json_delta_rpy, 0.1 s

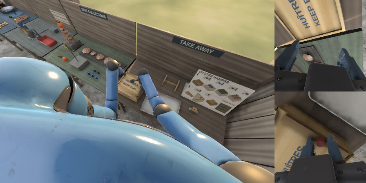R 511 147 111, 1 -1 -100, -78 -62 0, 32. L 473 350 228, 27 13 -95, -75 65 -13, 94. Base. Camera 89 24 878, 43 17 -89, 38 -93 0

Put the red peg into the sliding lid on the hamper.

{}
